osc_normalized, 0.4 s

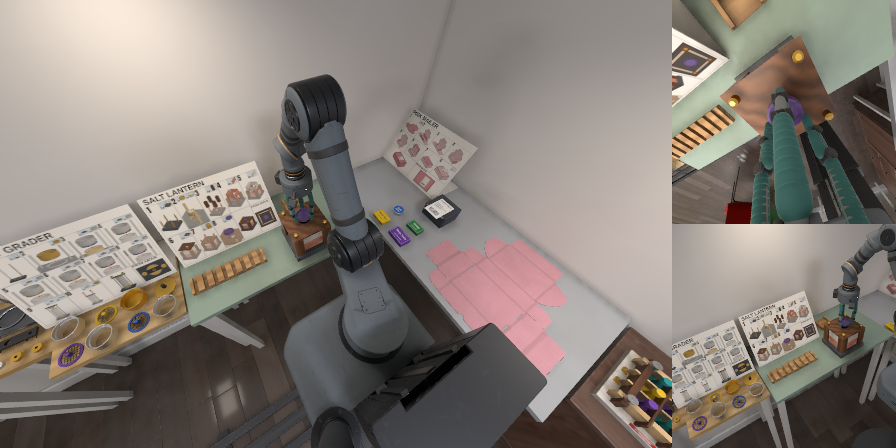R 524 -40 177, 1 0 -100, 15 -99 0, 56. Base. Camera 2 131 839, 50 -31 -81, -52 -85 0

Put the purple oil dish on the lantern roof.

[-0.002, 0.000, -0.103, -0.007, -0.012, 0.000, 0.25, 0.000, 0.000, 0.000]
